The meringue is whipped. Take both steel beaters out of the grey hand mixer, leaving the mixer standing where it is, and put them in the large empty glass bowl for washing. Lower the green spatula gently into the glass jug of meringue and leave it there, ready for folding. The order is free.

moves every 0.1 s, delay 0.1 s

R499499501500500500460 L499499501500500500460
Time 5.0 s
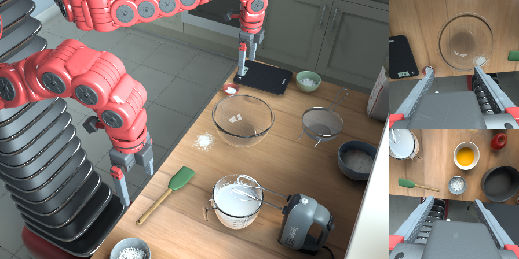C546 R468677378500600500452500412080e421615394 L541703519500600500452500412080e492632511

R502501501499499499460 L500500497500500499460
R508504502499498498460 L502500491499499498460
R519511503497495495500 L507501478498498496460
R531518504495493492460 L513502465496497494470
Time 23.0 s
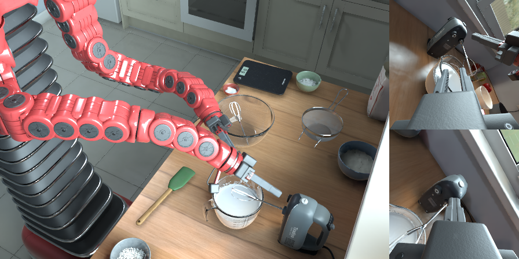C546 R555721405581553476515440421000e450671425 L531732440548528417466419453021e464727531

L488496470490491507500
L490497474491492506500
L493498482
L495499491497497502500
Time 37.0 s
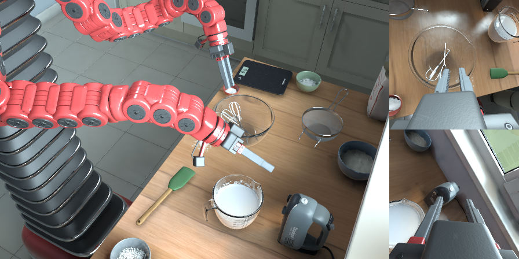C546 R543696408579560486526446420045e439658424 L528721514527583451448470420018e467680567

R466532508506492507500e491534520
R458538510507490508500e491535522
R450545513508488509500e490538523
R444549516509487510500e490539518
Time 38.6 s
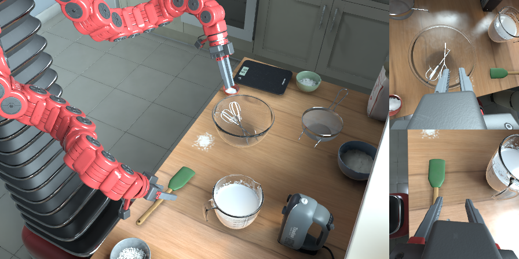C546 R477751425544580542575492435045e418697437 L528721514527583451448470420018e468680567

R472515506503495505500e500494498
R482509504502496503500e500495497 L499498500
hold
hold
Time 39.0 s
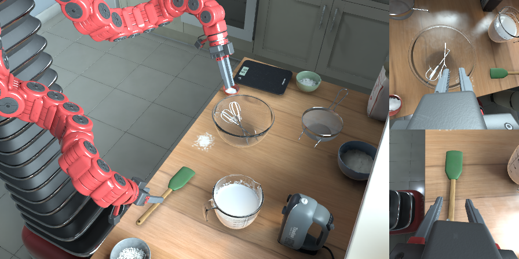C546 R467756428537580547579499439045e418696437 L528721514527583451448470420018e468680567

hold
hold
hold
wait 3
R499503499
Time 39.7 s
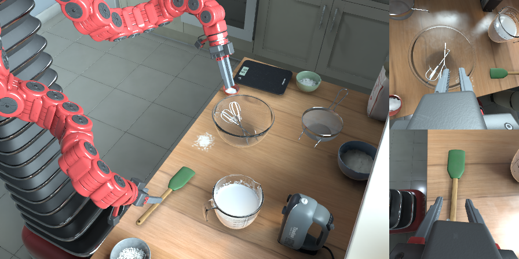C546 R467757428536580548580500440045e418695437 L529721514527583451448470420018e468680567

R499509499
R499518499
R499525500
R498526500
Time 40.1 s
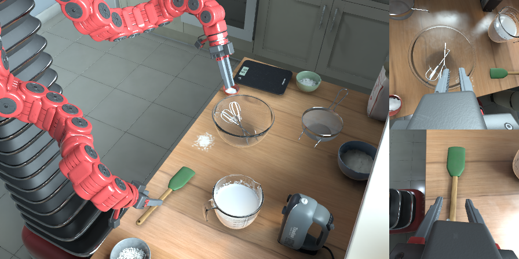C546 R467761428536580548580500440045e417697436 L528721514527583451448470420018e468680567

R498524499500500500500
R498519499
R499515501
hold
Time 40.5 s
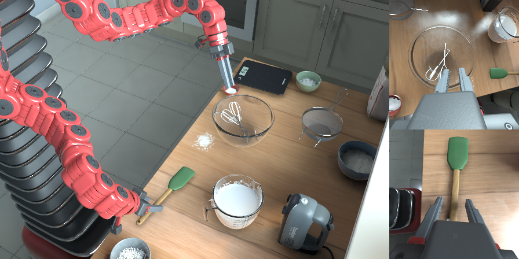C546 R467769428536580549580501440045e415701434 L528721514527583451448470420018e468680567

R499504500
hold
R499500500500500500460
R499499500500500500460
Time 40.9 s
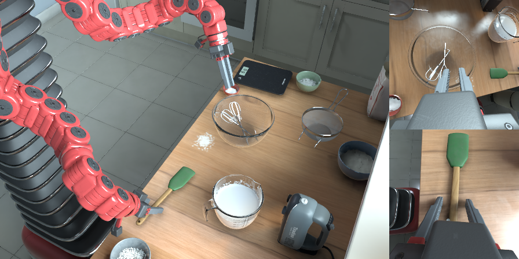C546 R467771428536580548580500440045e415703433 L528721514527583451448470420018e468680567

R499499500500500500460
hold
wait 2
R498499500500500500465
hold
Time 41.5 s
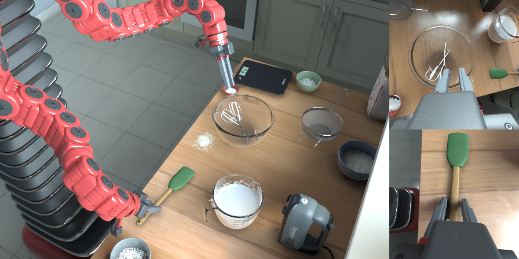C546 R467771428536580548580500440020e415703433 L528721514527583451448470420018e468680567

hold
hold
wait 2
R499492500
R500485500
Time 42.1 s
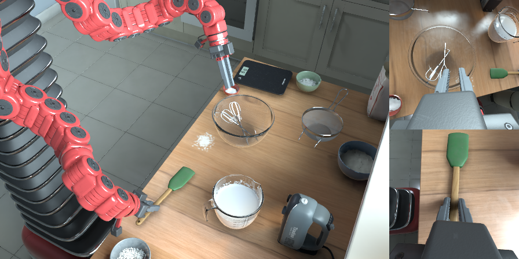C546 R467771428536580548580500440016e415703433 L528721514527583451448470420018e468680567

R502473499500499500500
R507465496500498499500
R519462491500495499500
R532462485501492499500
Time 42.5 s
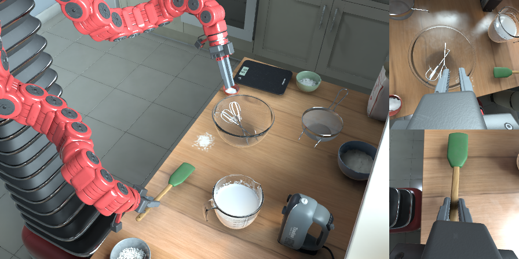C546 R468762427536580548581500441015e416699434 L528721514527583451448470420018e468680567

R538461480500491500500
R536460478499492501500e511467438
R532455479497495501500e512460444
R532447478494498502500
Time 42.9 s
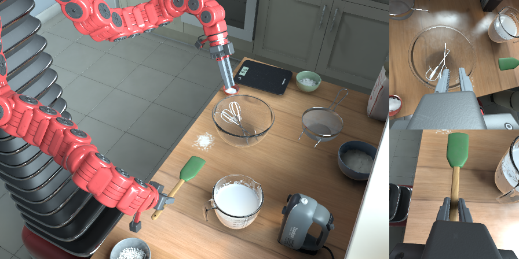C546 R480750421530581551586500450016e421690419 L529721514527583451448470420018e468680567

R532443477490501503500
R534443473486505504500
R534447472482508505500
R531452473480510505500
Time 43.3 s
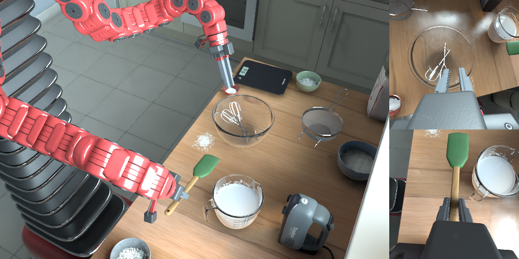C546 R492733413527587540586498448016e427673407 L528721514527583451448470420018e467680567

R525457477478511506500
R518460480478511505500
R512464483478511506500
R507469485478511506500
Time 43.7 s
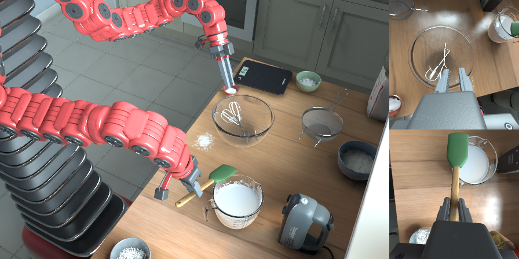C546 R500719405524596515579490440016e435657409 L529721514527583451448470420018e467680567

R504475488479510506500
R501480489480509506500
R500484492483507505500
R499487494487505504500
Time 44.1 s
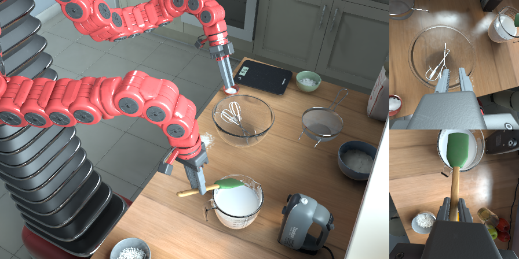C546 R502711401517598489573480435016e440646415 L529721514527583451448470420018e467680567

R499491496492503502500
R498495497496502501500
hold
hold
